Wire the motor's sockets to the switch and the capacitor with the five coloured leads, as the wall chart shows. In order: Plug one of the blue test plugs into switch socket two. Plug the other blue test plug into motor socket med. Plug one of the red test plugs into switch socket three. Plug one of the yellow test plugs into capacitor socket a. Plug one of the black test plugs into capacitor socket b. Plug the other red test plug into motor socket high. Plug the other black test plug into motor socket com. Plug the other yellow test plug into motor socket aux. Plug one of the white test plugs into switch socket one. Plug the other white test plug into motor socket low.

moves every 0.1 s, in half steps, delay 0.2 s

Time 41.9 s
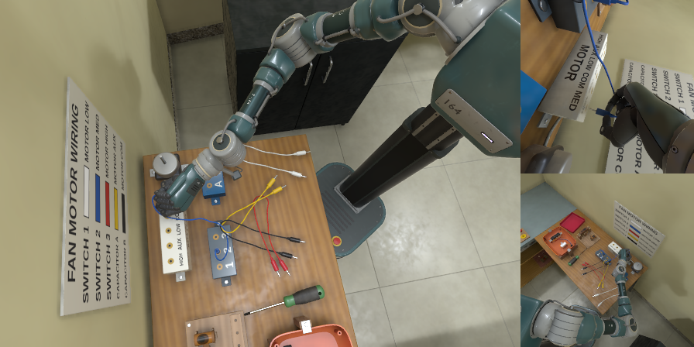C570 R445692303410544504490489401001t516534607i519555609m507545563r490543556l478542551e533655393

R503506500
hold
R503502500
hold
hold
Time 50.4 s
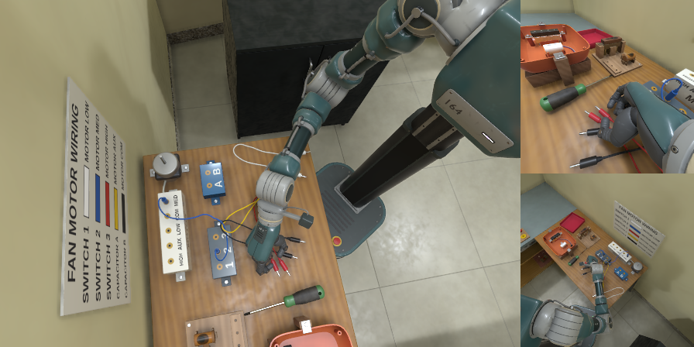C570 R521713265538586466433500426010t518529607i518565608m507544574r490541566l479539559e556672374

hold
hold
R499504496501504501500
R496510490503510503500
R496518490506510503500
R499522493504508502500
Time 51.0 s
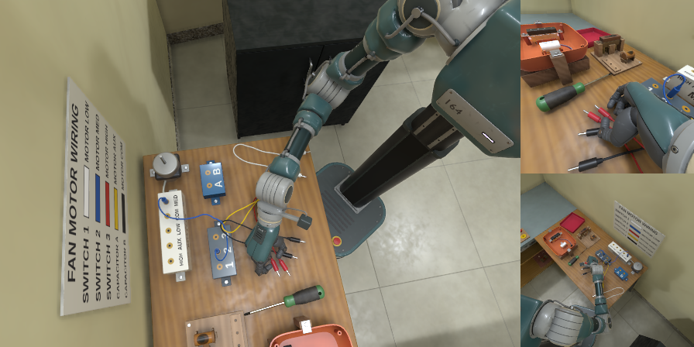C570 R520715264537586465431500427010t518529607i518565608m507544574r490541566l479539559e556672373

R499518496501504501500
R501512499
R504508499
hold
Rt499499500
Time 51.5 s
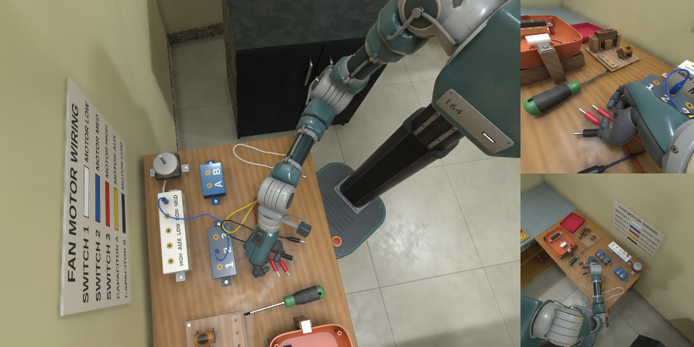C570 R519718263534587465428500431009t518530606i518565608m507544574r490541566l479539559e559673370

hold
hold
hold
Rt499500501
Rt498500501
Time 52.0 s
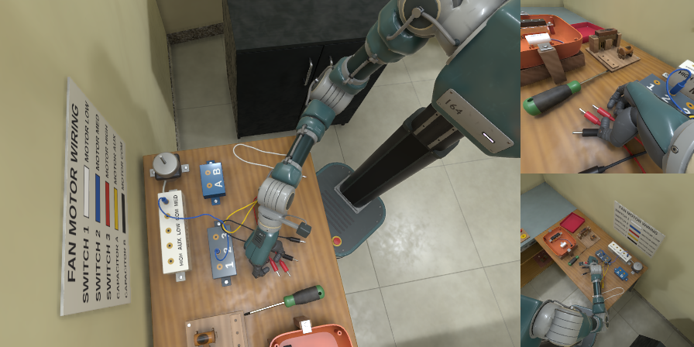C570 R519719263534587465428501431010t518529606i518565608m507544574r490541566l479539559e559673370

hold
hold
Rt499499501
hold
hold
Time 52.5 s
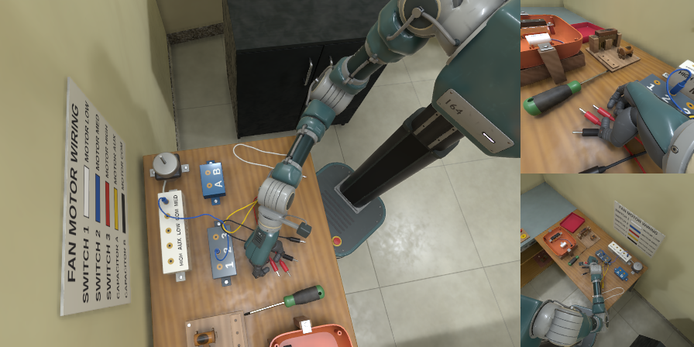C570 R519719263534587465428501431009t517530606i518565608m507544574r490541566l479539559e559673370

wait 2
Ri500497500
Rt500499500i500495500
hold
Ri501495500
Ri501495500
Ri501495500
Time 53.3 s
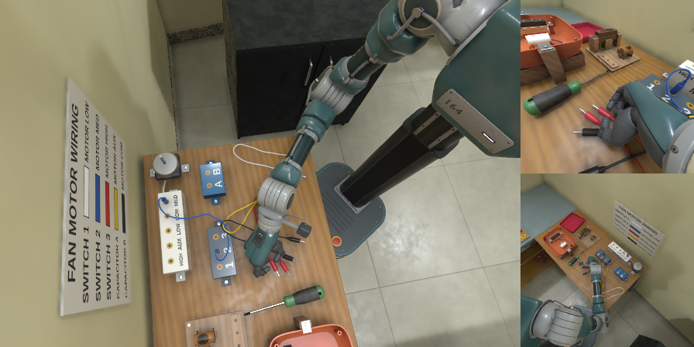C570 R519719263534587465428501431008t518530606i518561608m507544574r490541566l479539559e559673370

Ri500495500
Ri500495500
Rt500502500i500498499
Rt500507498i501495496m500500498r500500498l500500498
Rt501511496i502491494m500500497r500500497
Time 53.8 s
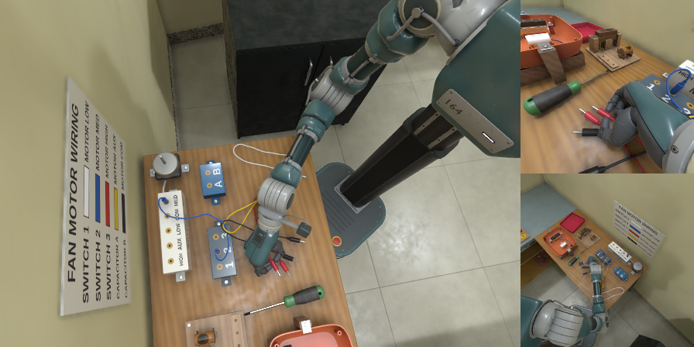C570 R519719263534587465428501431005t518529606i519554609m507544574r490541566l479539559e559673370

Rt501510496i502490494m500500497l501500497
Rt500510496i502489494m500500497r500500497
Rt501510495i502488493m500500497r500500497l501501498
Rm500500497l500500498
Rm500500497r500501497l500500498
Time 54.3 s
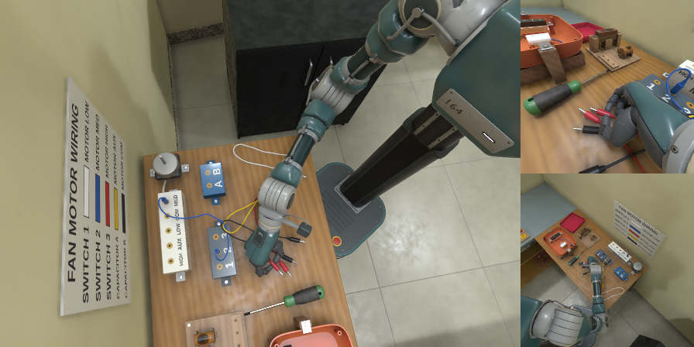C570 R519719263534587465428500431001t518533606i520555609m507544570r490540562l479539556e559673370

hold
Rm500500497r500501497l500501498
hold
hold
Ri503487493m500501498r500501498l500501498
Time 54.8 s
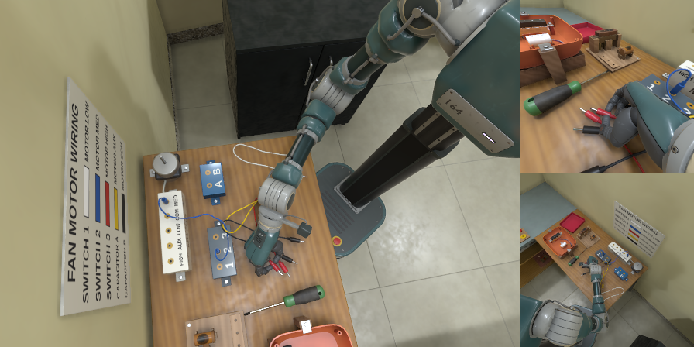C570 R519718263534587465428500431001t518534606i518555609m507544566r490541558l479540553e559673370

hold
hold
hold
hold
hold
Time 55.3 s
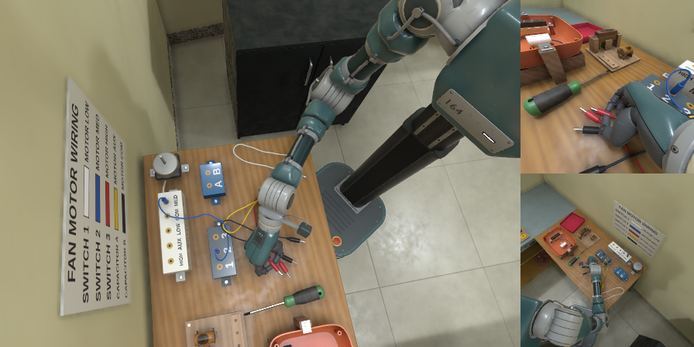C570 R519718263534587465428500431001t518534606i518555609m507545563r490542556l478542551e559673370

hold
hold
hold
hold
hold
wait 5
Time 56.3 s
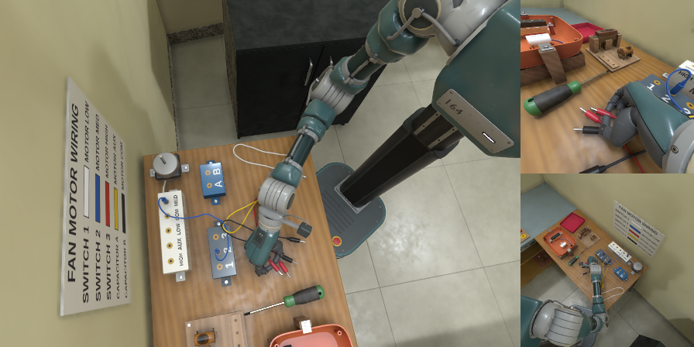C570 R519718263534587465428500431001t518534606i518555609m507545563r490542556l478542551e559673370

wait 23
R504496502500498503500t501512494i503485491r500501500
R503488500501496504500
R503472500501492507500t501513493i503485490
R501458499500486511500i503485490
R501446499497476514500
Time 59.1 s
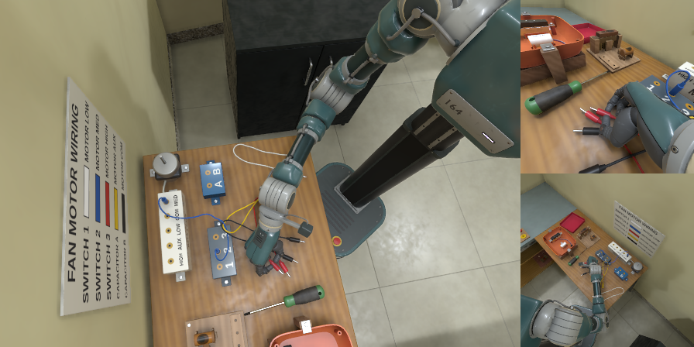C570 R519718263533588466429500430001t518534607i519554610m507545563r490543556l478542551e559673370

R500442497497470514500
R500442497497466511500
R500442497495462510500
R500442497494462511500
R500442497492464512500
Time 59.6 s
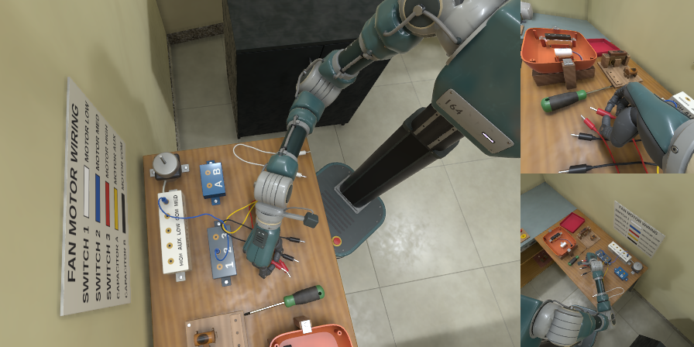C570 R519704262530591471446491416001t517534607i519554610m507545563r490543556l478542551e548669373

R499438499491466514500
R497436500488466516500
R494436503488468519500
R490438504488470522500
R483442508486472523500
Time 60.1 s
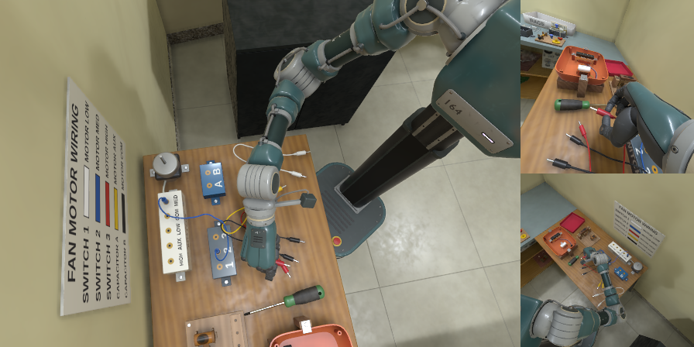C570 R517688262527593474478479405001t517534607i519554610m507545563r490543556l478542551e534662375

R474448513486474526500
R464456517486478529500
R458466519485480530500
R455478522486482532500
R451486523487484533500
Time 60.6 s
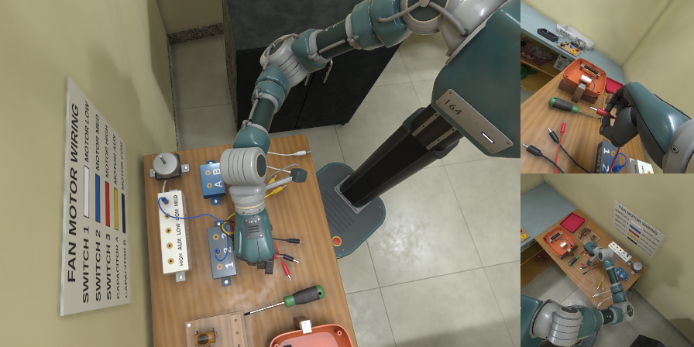C570 R510674264512594468509467406001t517534607i519554610m507545563r490543556l478542551e525655378

R451492523487486533500e498492521
R454500524489488535500
R457504524489490538500
R457506524490492539500
R459514521493494539500
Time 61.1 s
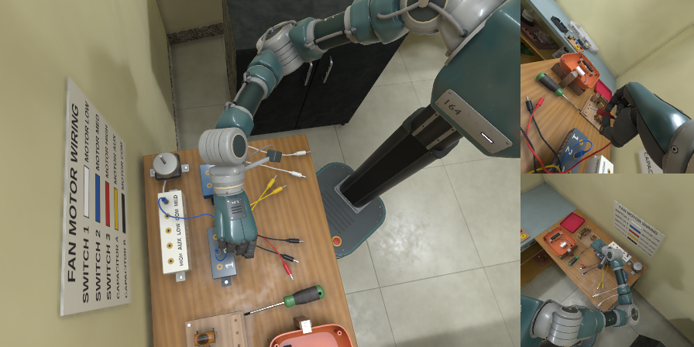C570 R496670270489590457533462413001t517534607i519554610m507545563r490543556l478542551e523651384

R462520518494496541500
R468526518496498539500
R475528517496500539500
R482532513498500540500
R488536511498502540500
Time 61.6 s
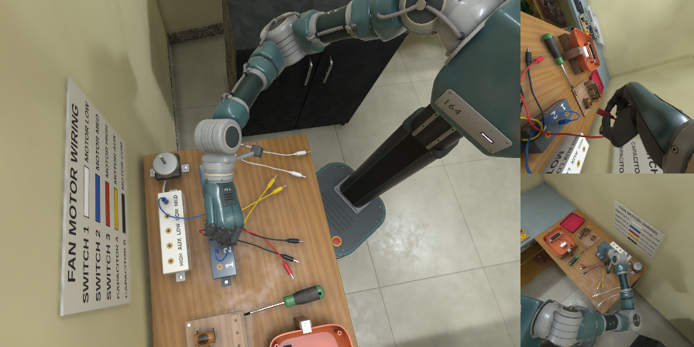C570 R484674276461577450549472418001t517534607i519554610m507545563r490543556l478542551e526651390

R495542507498504540500
R501546504501504540500
R506550503501502537500
R507554502502500531500
R507552502503498524500
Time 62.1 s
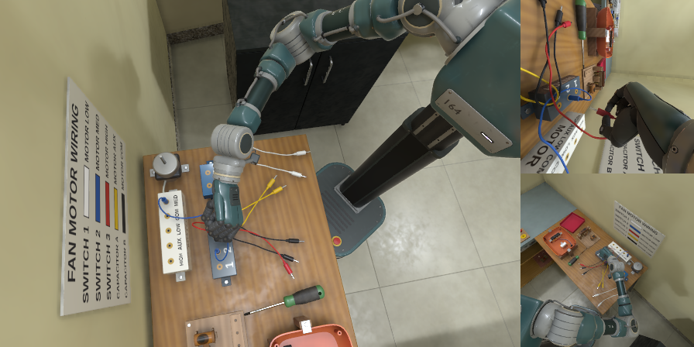C570 R479684279435558451555491417001t517534607i519554610m507545563r490543556l478542551e533654394

R506544500502498517500
R506530500501500510500
R504518502
R503508500
hold
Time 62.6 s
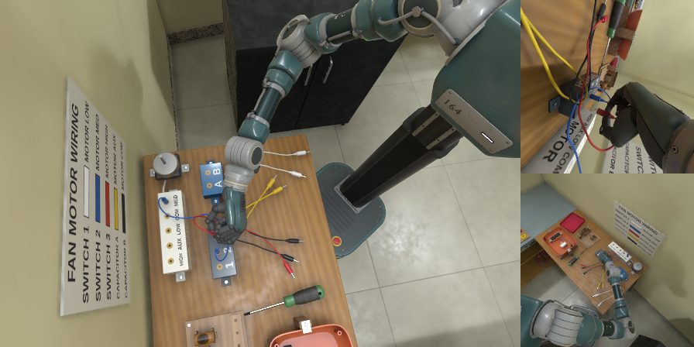C570 R480696279425545451556504417001t517534607i519554610m507545563r490543556l478542551e537657394

hold
R504498499
hold
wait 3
R504502499496498504500e493492504
R504506499493498507500
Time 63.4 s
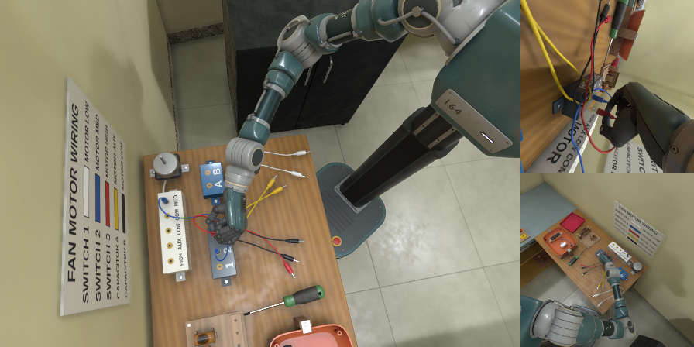C570 R480697279425545451556504417001t517534607i519554610m507545563r490543556l478542551e537657394

R504508499491500505500
R504508499e493494501
R503504500497500503500e504504499
R504500499e510508499
Re506506497
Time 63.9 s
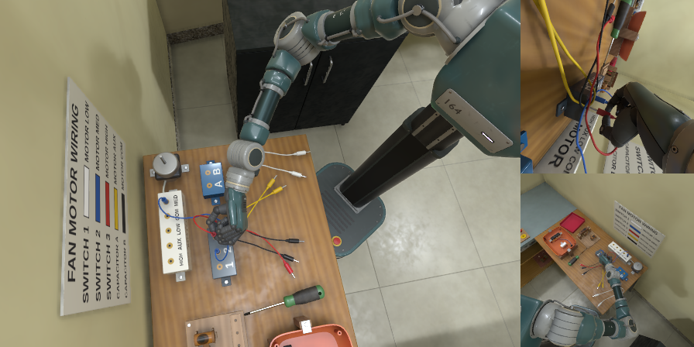C570 R480699279424539448557501418001t517534607i519554610m507545563r490543556l478542551e535655395

hold
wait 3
R504498499
R504500496
R504504496
R504504499
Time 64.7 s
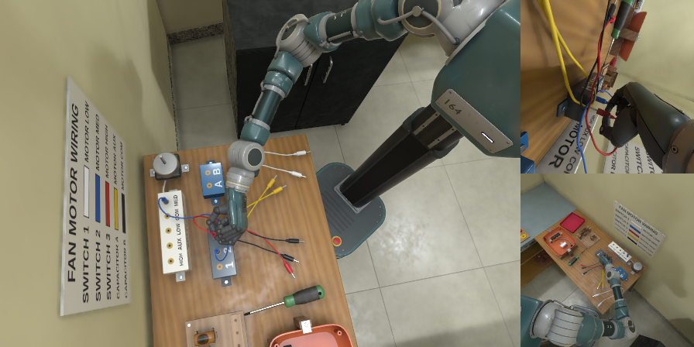C570 R480699279424539448557501418001t517534607i519554610m507545563r490543556l478542551e536656394

R503502500
R503502500
hold
hold
hold
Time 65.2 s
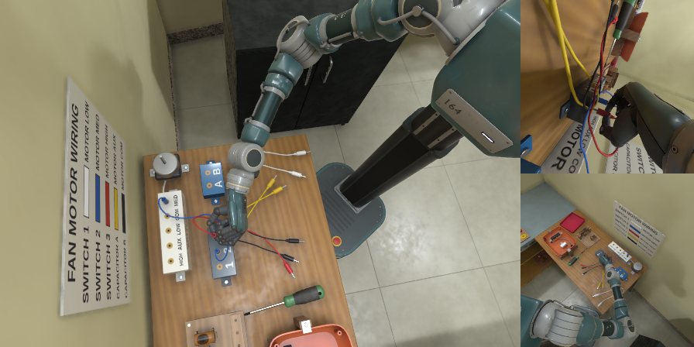C570 R480700279424539448557501418001t517534607i519554610m507545563r490543556l478542551e537657394

hold
hold
hold
hold
hold
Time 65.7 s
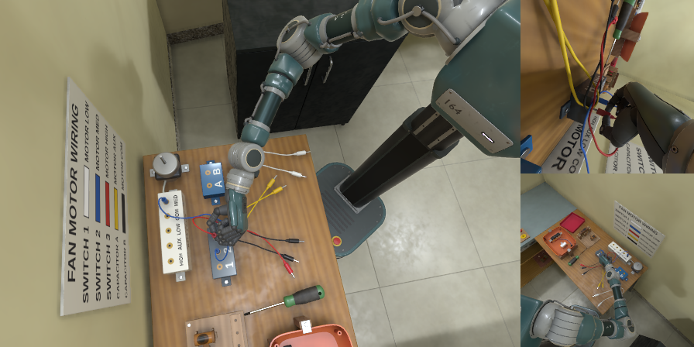C570 R480700279424539448557501418001t517534607i519554610m507545563r490543556l478542551e537657394

hold
hold
hold
hold
R504504499
R506510500t503519488i505480485
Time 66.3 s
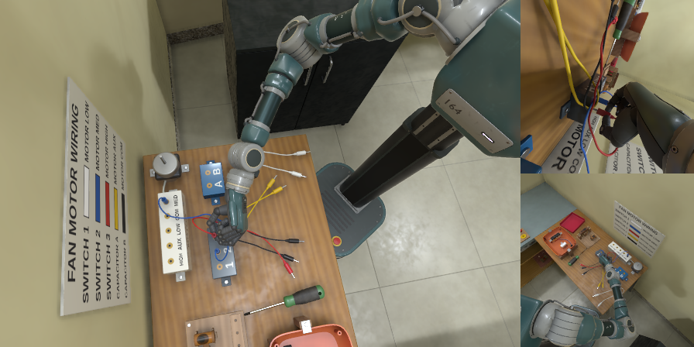C570 R480701279424539448557501418001t517534607i519554610m507545563r490543556l478542551e537657394

R506518500t504524484i506476480
R506524500e512512492
R506528500e515514489
R506528500e522518488
R507530502e525520488
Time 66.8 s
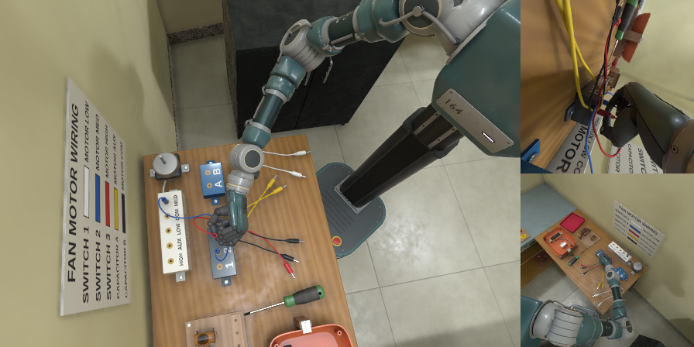C570 R480703279424538448557501418000t516534607i519555610m507545563r490543556l478542551e538659392

R504528502e519516491
Re516512494
hold
hold
R504522499
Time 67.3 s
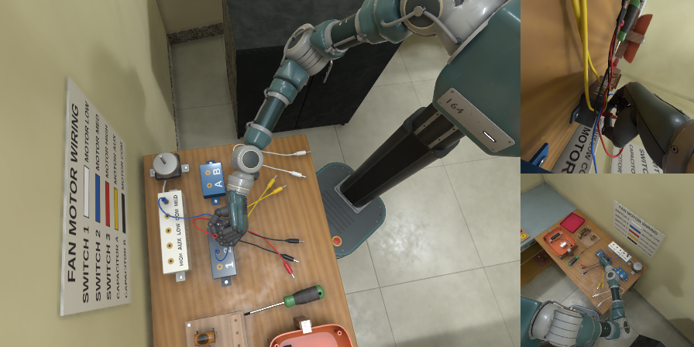C570 R480705279424538448557501418000t514535606i518555610m507545563r490543556l478542551e541661391

hold
R503524500
R503522500
R503514500
R504506499
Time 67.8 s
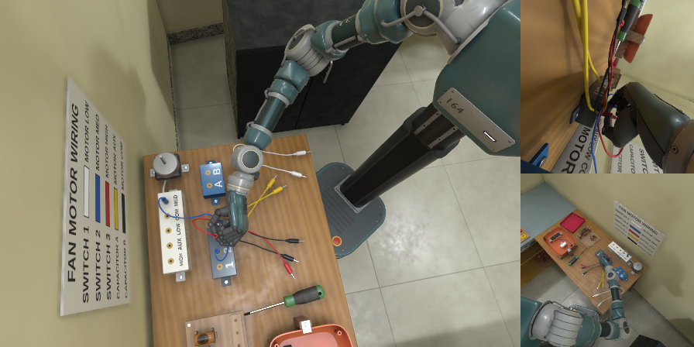C570 R480705279423538448557501418000t514535606i518555610m507545563r490543556l478542551e541661391

R504500499
R504494499
hold
hold
hold
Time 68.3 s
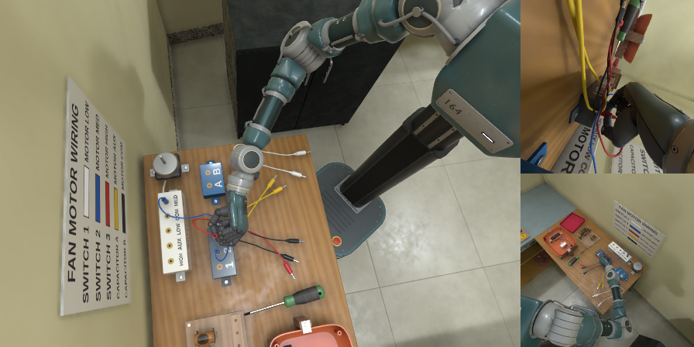C570 R480704279424539448557501418000t515535607i518555610m507545563r490543556l478542551e539659392

R504496499
R503494500
hold
hold
hold
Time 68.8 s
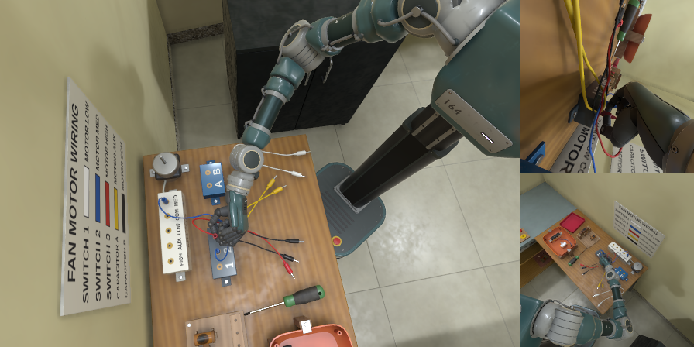C570 R480704279424539448557501418000t516534607i519554610m507545563r490543556l478542551e539659392

Rt502513493i503486491
Rt499500500i500499500
Rt500499500i500501500
Rt500498500i500502500
Rt500498499i500502499
R501500499t500497499i500502499
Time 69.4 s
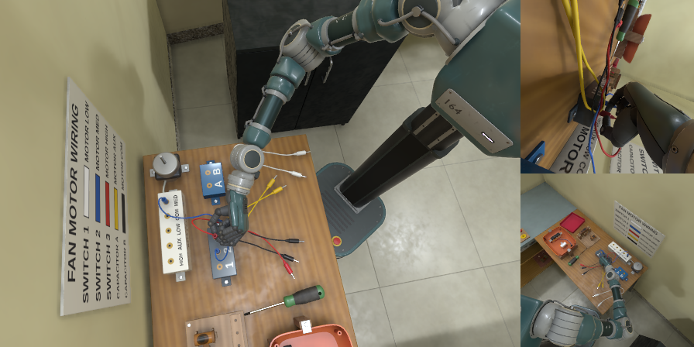C570 R480704279424539448557501418002t516533607i518556611m507545563r490543556l478542551e539659393

Rt500492500i499510498m500499504r500499504l500499503
Rt501495500i499509498m500498507
Rt501499500i499505499m500498507r500498507l501498506
Rt501503500m499500506l500500504
Ri500499500m499501504r499501503l500500503
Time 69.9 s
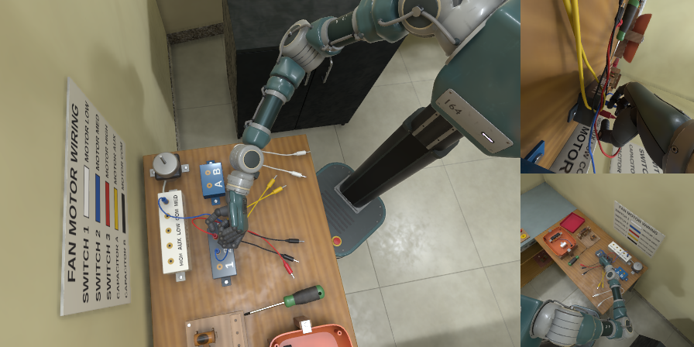C570 R480704279424539448557501418013t517526607i518565608m507543568r490542559l478541553e539659392

R504500499m500501503r500500502l500500502
Rr500500502
Rr500499502
R506496500m500500501l501500501
R510492505r500499501
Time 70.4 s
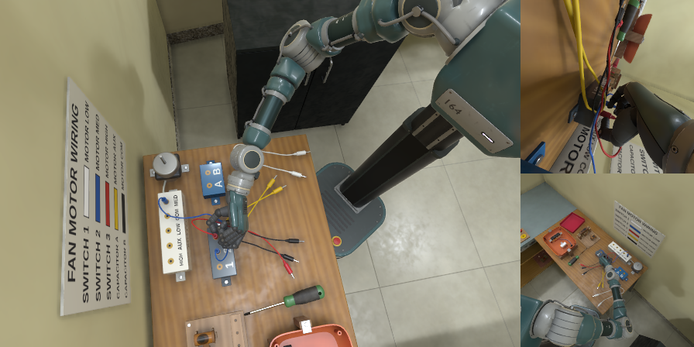C570 R480704279424539448557501418010t518529607i517565608m506543574r490541565l478540558e539659392

R517482509e483478523
R525466515501500499500l500499501e489476532
R529450514503500497500
R529436514506500492500
R522426512511498485500
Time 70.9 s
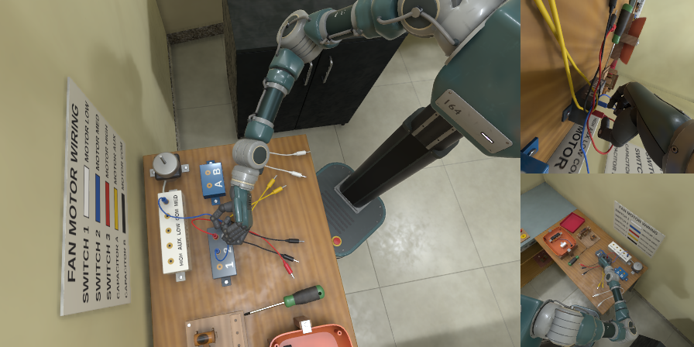C570 R484698282424540448557502418010t518529607i517565608m506543574r490540566l479539560e539656398

R511422509515496478500
R508424509521494473500e468482497
R516430515524494470500
R530438524525494469500
R540450534525494469500
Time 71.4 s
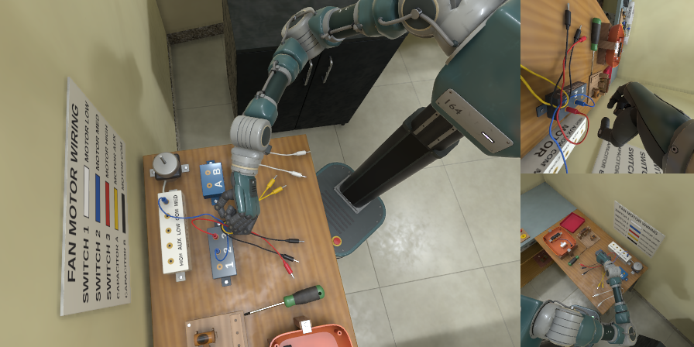C570 R488681285435559453560501420010t518529607i517565608m506543574r490540566l478539560e539656399

R546462542525494469500
R551474543525496469500
R553484546525494469500
R555492548525494469500
R553498546525494469500
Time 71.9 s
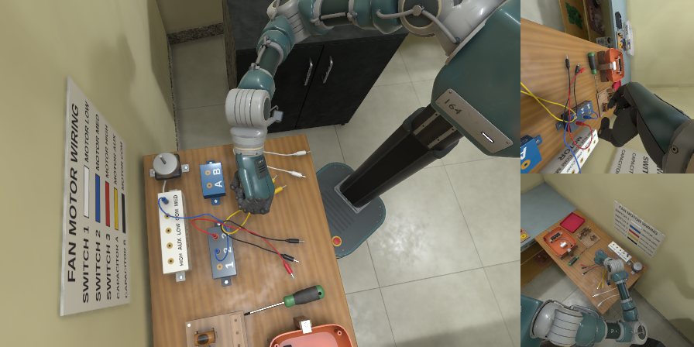C570 R500671295458584467564501423010t518529607i517565608m506543574r490540566l478539560e529646402

R555506545527494470500e493484510
R552516542527494470500
R548526540527494470500
R538538533528494471500
R531552525528494471500
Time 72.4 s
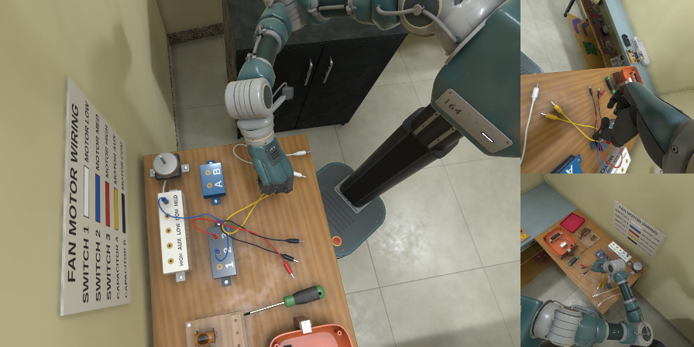C570 R515673308485598487568500427010t518529607i517565608m506543574r490540566l478539560e526640406

R522564515528496471500
R512570508528496471500
R504574502528494474500
R500576497528494474500
R500576494528494474500
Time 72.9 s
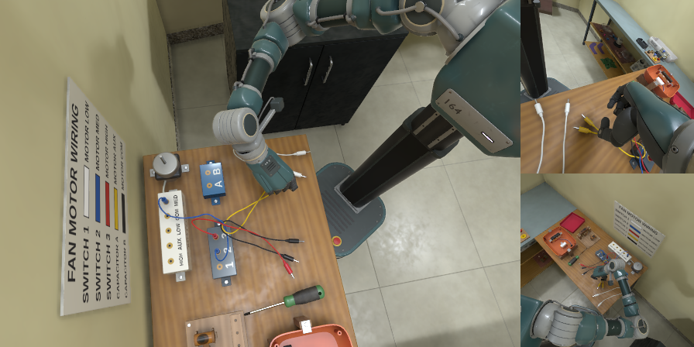C570 R521689314512599512571500430010t518529607i517565608m506543574r490540566l478539560e525644399

R499574496528494477500
R499568496523496481500
R500558497518498487500
R501542499512498492500
R501526499
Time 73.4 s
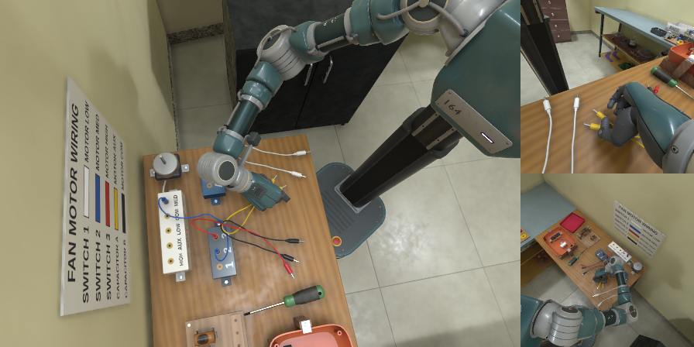C570 R521709314532588535574500433010t518529607i517565608m506543574r490540566l478539560e524653382

R501512499
hold
R503502500
R503500500500500500500
hold
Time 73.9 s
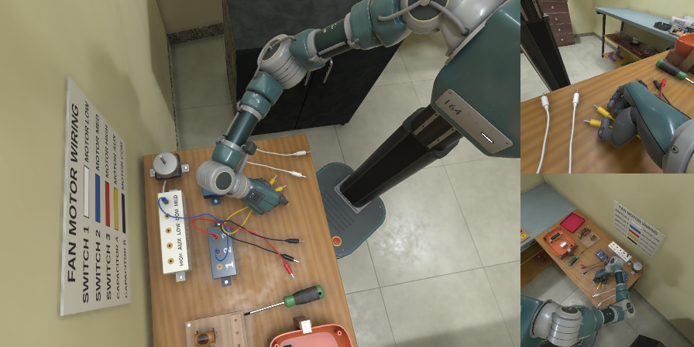C570 R521714314534586539575501434010t518529607i517565608m506543574r490540566l478539560e524654376

hold
R510506496
R516512494497498500500
R516516496
R509514498500498500500
R504510499
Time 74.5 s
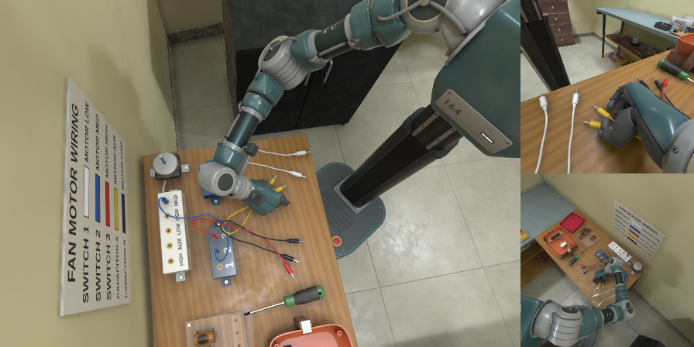C570 R523715314534586539575500434010t518529607i517565608m506543574r490540566l478539560e525655376

R504508499
R509506492
R513502482t498499501
R518500475
R518500475
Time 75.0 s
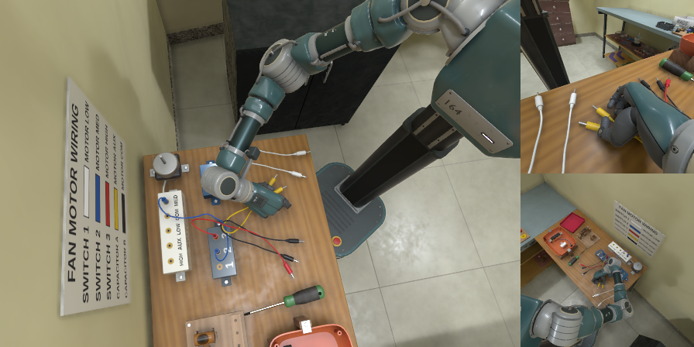C570 R524717312533586539576500435009t518530606i517565608m506543574r490540566l478539560e526656374

R512502484
R504506496t500499500
R501506501
R501504501
R503502500t501500500
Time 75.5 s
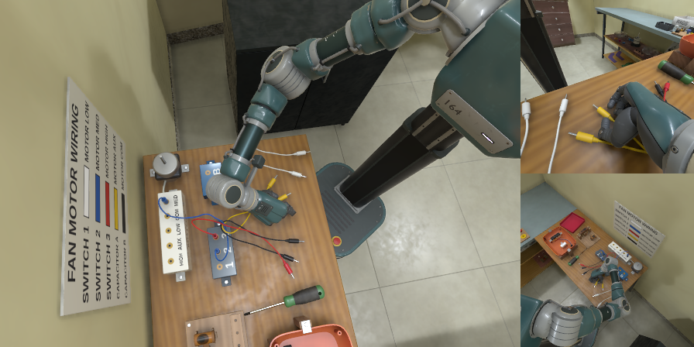C570 R527718308534586539576500435010t517529607i517565608m506543574r490540566l478539560e526657371

hold
Rt500501500
hold
hold
hold
